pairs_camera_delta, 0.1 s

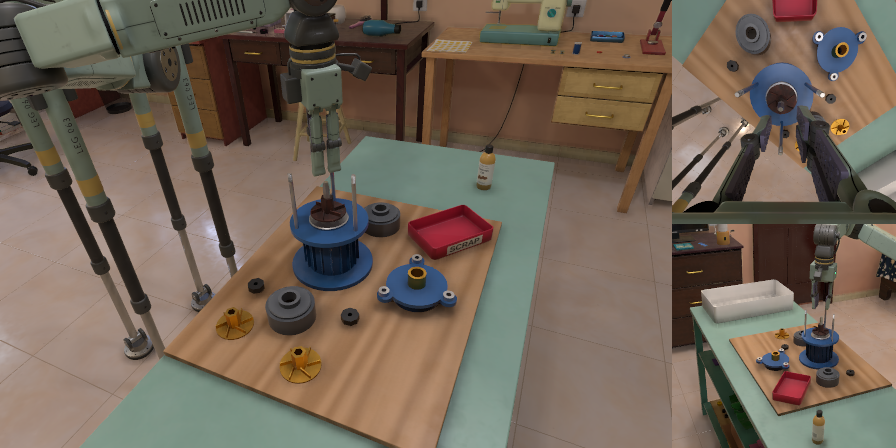R -23 -107 721, 5 81 58, 36 53 -77, 32. Base. Camera 572, -6 -81 -58

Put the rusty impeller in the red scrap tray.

position x=+5 y=+26 z=+27 rotation rx=+0.2 ry=+0.2 rz=-0.2 | base forward=+0 left=+0 turn_left=+0.0
